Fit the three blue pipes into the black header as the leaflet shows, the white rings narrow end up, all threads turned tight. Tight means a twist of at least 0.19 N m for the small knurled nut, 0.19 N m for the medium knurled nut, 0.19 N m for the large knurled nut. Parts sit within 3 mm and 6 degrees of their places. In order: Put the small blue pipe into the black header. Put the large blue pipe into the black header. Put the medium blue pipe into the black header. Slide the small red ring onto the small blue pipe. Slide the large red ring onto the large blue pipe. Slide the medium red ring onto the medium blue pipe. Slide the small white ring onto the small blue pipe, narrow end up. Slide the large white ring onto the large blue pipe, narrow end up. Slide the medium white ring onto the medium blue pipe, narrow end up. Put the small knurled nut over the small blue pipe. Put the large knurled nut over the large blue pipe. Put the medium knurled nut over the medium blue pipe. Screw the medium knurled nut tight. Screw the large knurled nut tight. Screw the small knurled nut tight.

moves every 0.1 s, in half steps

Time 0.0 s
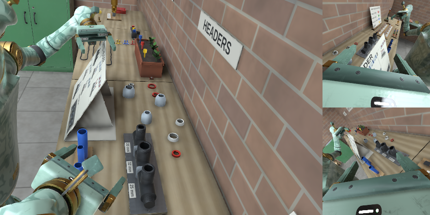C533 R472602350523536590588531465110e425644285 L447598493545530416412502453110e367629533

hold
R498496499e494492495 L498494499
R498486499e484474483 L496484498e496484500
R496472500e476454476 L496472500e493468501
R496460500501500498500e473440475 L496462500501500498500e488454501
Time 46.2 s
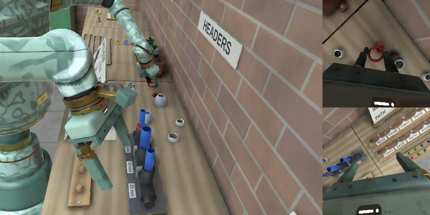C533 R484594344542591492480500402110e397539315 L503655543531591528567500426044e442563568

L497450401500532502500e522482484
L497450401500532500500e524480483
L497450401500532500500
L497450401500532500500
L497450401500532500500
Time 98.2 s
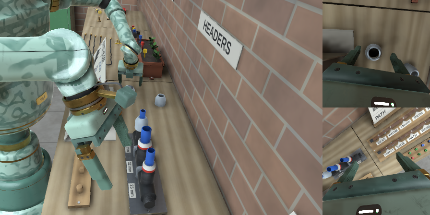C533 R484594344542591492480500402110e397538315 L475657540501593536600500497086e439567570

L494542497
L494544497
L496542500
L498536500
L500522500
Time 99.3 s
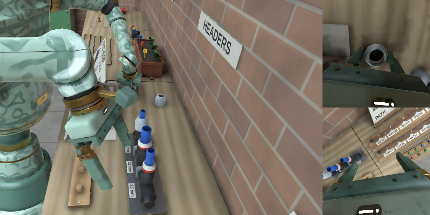C533 R484594344542591492480500402110e397539315 L474668540501593536600500497056e442572567

hold
hold
hold
L507488489500506500500
L522468470500516500500
L540454452500526500500
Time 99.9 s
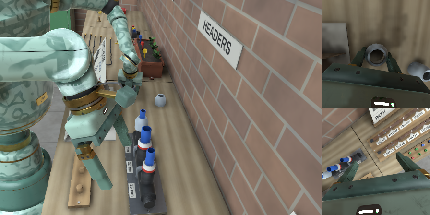C533 R484594344542591492480500402110e397539315 L477664536504593536599500490056e444571566

L551452437500534500500
L552454429500538500500
L546452429500538500500e540478464
L536446430500538500500e536472468
L526440432500538498500e529470473
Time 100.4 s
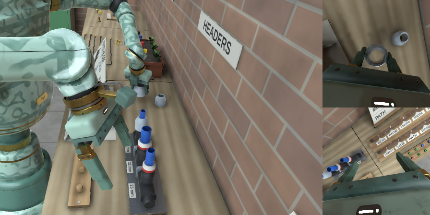C533 R484594344542591492480500402110e397538315 L489651518515593533590500457056e453566558

L516434433500538498500e525468477
L507428434500538500500
L500426432500540500500
L496424433500540500500
L496426433500538500500
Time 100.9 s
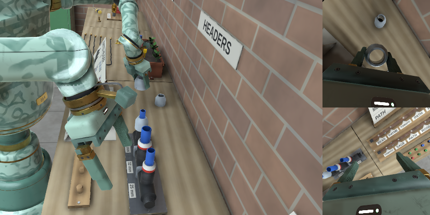C533 R484594344542591492480500402110e397539315 L490632500526593525570500428056e459557552

L498430431500538502500
L496438427500538502500
L495446423500538500500
L495456421500538500500
L493466417500540500500
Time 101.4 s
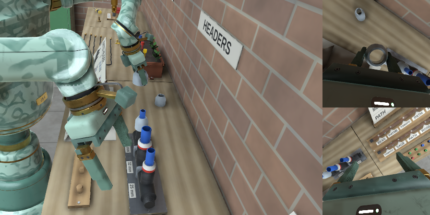C533 R484594344542591492480500402110e397539315 L489618480533593515541501409056e465548542

L494474413498540500500e522478444
L492484411498538500500
L491492406498538500500
L489504402498538500500
L491508400498540500500
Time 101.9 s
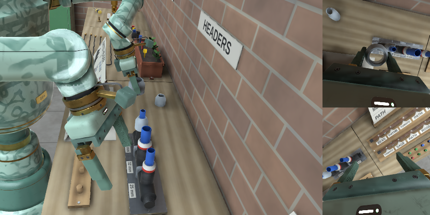C533 R484594344542591492480500402110e397538315 L487616455536593503507500400056e471546525

L491512398500540500500
L489512398500538500500
L487512398498538500500
L489514402498538500500
L491514406498536500500
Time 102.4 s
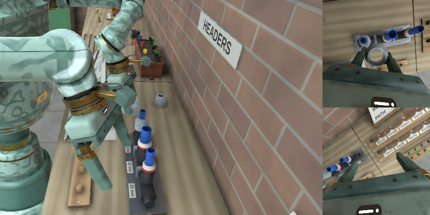C533 R484594344542591492480500402110e397538315 L485619431534594492475501403056e474549505

L492508429498528500500
L494504465
hold
hold
hold
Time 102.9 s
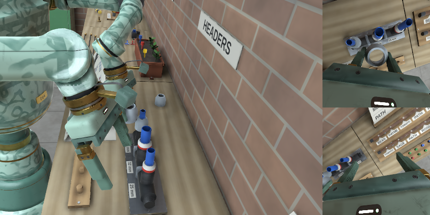C533 R484594344542591492480500402110e397538315 L484621422533593487464500407056e473551499

hold
L529502489
L557506480
L571510474
L569512474
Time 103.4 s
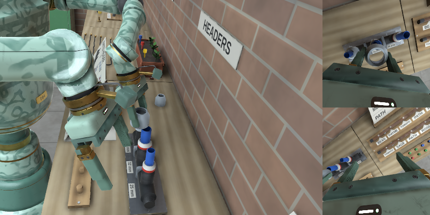C533 R484594344542591492480500402110e397538315 L495623418533594488464500407056e473553496

L544516481
L519524492
L502542500
L500558502
L500568502
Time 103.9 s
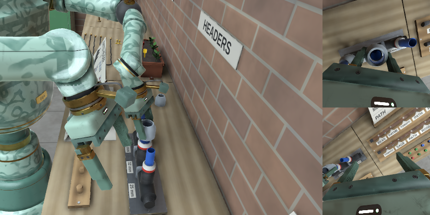C533 R484594344542591492480500402110e397538315 L500633416533593487464500407056e472560492

L500568500
L498556500
L498538500
L500518500
hold
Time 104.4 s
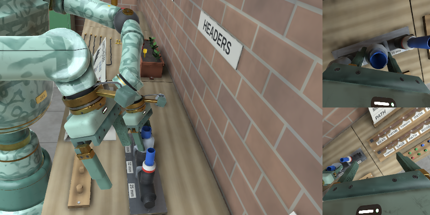C533 R484594344542590492480500402110e397538315 L500643416534593487464501407056e471568490

hold
L500506500498500500520
hold
hold
hold
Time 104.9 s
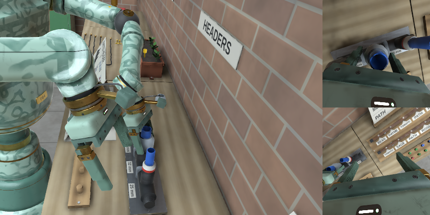C533 R484594344542591492480500402110e397538315 L500644416534593487464500407076e471568491

L498490502
L495462506
L490430513
L477410528500498500503
L469406545500496498500
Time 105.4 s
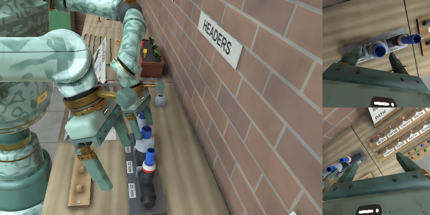C533 R484594344542591492480501402110e397538315 L496630420534593487464500407079e473560495

L473412563500496498500
L483428581500494498500
L499462597500494498500
L518492607500494498500
L530512610
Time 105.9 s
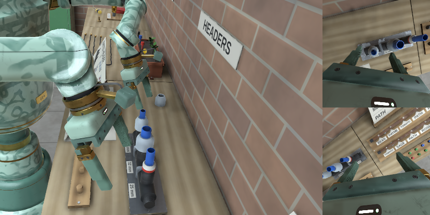C533 R484594344542591492480501402110e397538315 L496618443537592487468500405079e473550517

L534520611500496498500
L532524608500496498500
L532526608500494498500e468508585
L532526606500494498500
L532530606500496496500
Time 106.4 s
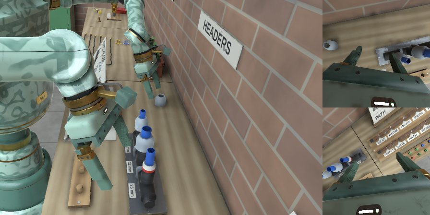C533 R484594344542591492480501402110e397538315 L505625471539591488472500404079e465553542

L528536604500496496500
L526540604500496498500
L525546601500496498500
L523550599500494498500e458518550
L519554597498494496500e461516542
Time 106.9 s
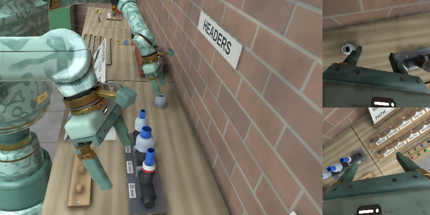C533 R484594344542591492480501402110e397538315 L511637498542590490476500403079e454558558

L517556597
L517560597500496498500
L515560594500494498500
L514556586
L513548576498496496500
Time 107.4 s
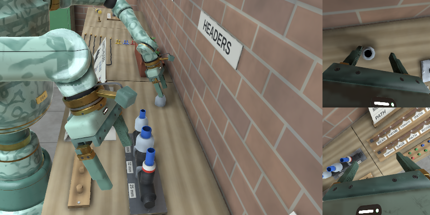C533 R484594344542591492480500402110e397538315 L515652522543590491479500402079e445564566

L509528547
hold
hold
L498498498502500500500
hold
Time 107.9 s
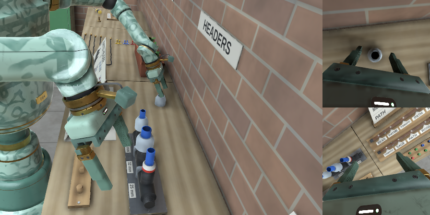C533 R484594344542591492480500402110e397538315 L516655526545589491480500402079e444565567

hold
L496518500
L492536499
L492546499
L496544500e512516485
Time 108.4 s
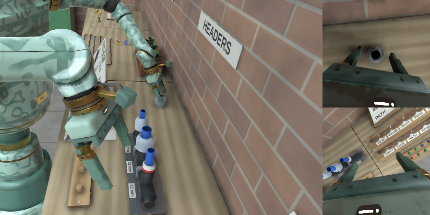C533 R484594344542591492480500402110e397538315 L515662526544589491480500402079e445568565

L496542500
L498536500
L498522500
L500506500
hold
hold
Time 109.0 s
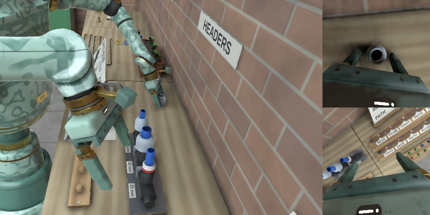C533 R484594344542591492480500402110e397537315 L515668526545589491480500402079e447571563

L498498500500500500461
hold
hold
hold
L497486488500502500490
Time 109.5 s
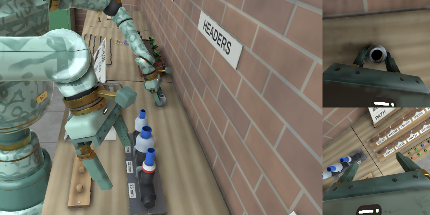C533 R484594344542591492480500402110e397537315 L514668525544589491480500402050e447571563

L492460463500506500490
L487440436500510500500
L483434418500514500500
L481434405500516500500e519474488
L481436403500518502500e526474481
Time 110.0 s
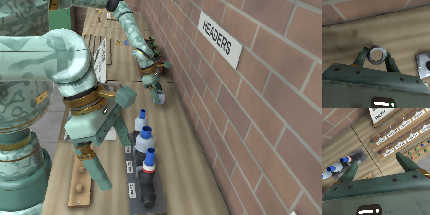C533 R484594344542591492480500402110e397538315 L511653506544589486469501405050e448566562

L479436403500518502500e529472477
L479436403498518500500
L479436403500516500500
L481436405500516500500
L481436403500516500500
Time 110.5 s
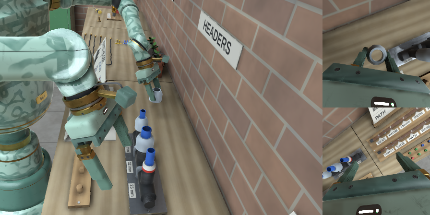C533 R484594344542591492480500402110e397538315 L506636481541589480455500411050e457560554

L481436403500516500500e538470448
L483440401500516502500e539468442
L485444400498518502500e538470434
L488448396498518500500
L490448394500516500500
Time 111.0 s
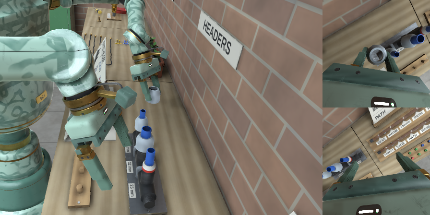C533 R484594344542591492480500402110e397537315 L502622455537589474442500418050e466553539

L492454392500516500500
L494458391500518500500
L493468388498518500500
L489480388498518500500
L481496387498518498500
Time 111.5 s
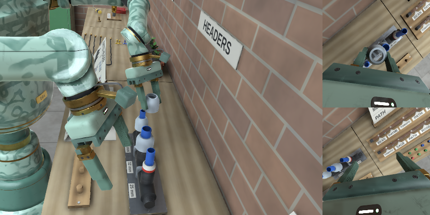C533 R484594344542591492480500402110e397537315 L500614425532589469430500428050e473549515

L474510388498518498500e505508402
L472526396498516500500
L472534410500514500500
L477530437498510500500
L487516470498506500500
